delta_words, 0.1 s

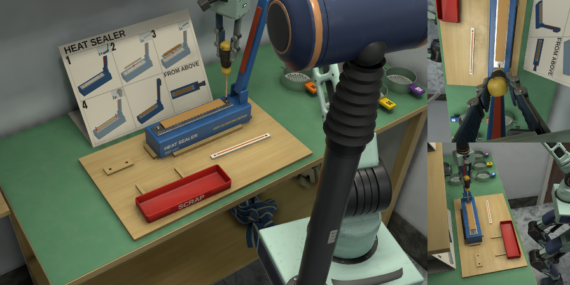R 52 789 1265, 1 100 0, -80 0 60, 31. Camera 1806, 1 66 75, 100 -2 0

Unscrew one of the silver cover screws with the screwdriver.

R left 1 up 8 cw 3 close 31
